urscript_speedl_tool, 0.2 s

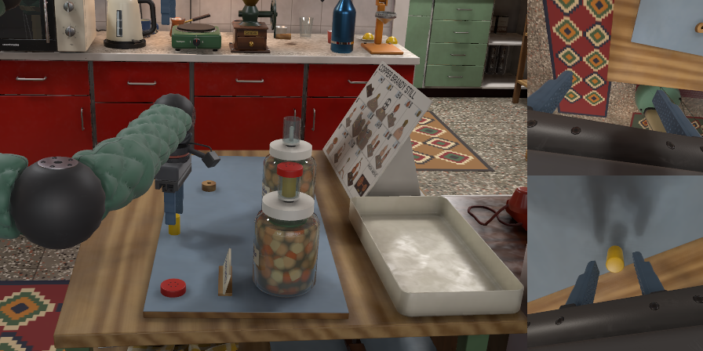R -162 601 1311, 0 100 0, -15 0 -99, 47. L -237 284 1847, 0 100 0, 0 0 -100, 110. Camera 661, 1 36 93, 100 -4 0

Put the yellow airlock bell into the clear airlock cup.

speedl(in_tool([0.000, 0.000, 0.000, 0.00, 0.00, 0.00]), a=5) # right
rq_move(205) # right
speedl(in_tool([0.000, 0.000, 0.000, 0.00, 0.00, 0.00]), a=5) # left
rq_move(0) # left
